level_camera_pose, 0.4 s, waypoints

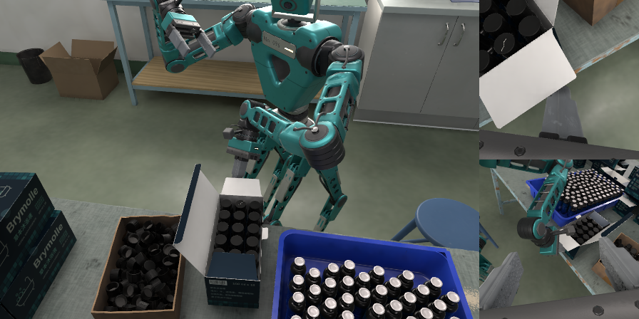R -120 392 932, 54 47 -70, -62 -35 -71, 94. L -15 701 722, -23 79 -57, -66 30 68, 0. Camera 814, -1 65 76, 100 1 0
R470598483554547430438465429094 L496675431477579443434530568000

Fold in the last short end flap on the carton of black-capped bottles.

L496664426477579443434530568000
